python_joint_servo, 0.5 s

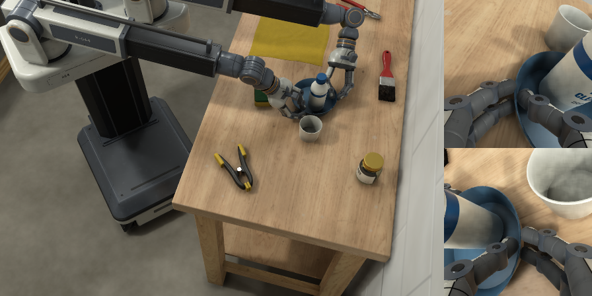R joints -46 83 241 14 -45 106, 583 442 911, 31 56 -77, 47 -79 -39, 0, tips 0 -8 146, 12 10 146, -12 8 147. L joints 53 80 260 53 -90 6, 589 571 908, 57 -56 -60, -52 -81 26, 0, tips 0 7 145, 12 -10 146, -12 -9 147. Torso joints 666. Camera 1252 -171 2086, -48 24 -84, 49 87 -3
right.servo_j([-0.804, 1.455, 0.241, 0.239, -0.786, 1.853])
right.gripper.move(0.000)
right.move_thumb(0.000, -0.008, 0.146)
right.move_index(0.012, 0.010, 0.146)
right.move_middle(-0.012, 0.008, 0.147)
left.servo_j([0.933, 1.394, 0.260, 0.918, -1.576, 0.109])
left.gripper.move(0.000)
left.move_thumb(0.000, 0.007, 0.145)
left.move_index(0.012, -0.010, 0.146)
left.move_middle(-0.012, -0.009, 0.147)
torso.move(0.666)

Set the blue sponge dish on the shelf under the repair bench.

right.servo_j([-0.802, 1.517, 0.212, 0.218, -0.845, 1.884])
right.move_thumb(0.000, 0.005, 0.139)
right.move_index(0.012, -0.003, 0.142)
right.move_middle(-0.012, -0.006, 0.141)
left.servo_j([0.931, 1.452, 0.232, 0.916, -1.623, 0.147])
left.move_thumb(0.000, -0.006, 0.139)
left.move_index(0.012, 0.004, 0.141)
left.move_middle(-0.012, 0.004, 0.142)
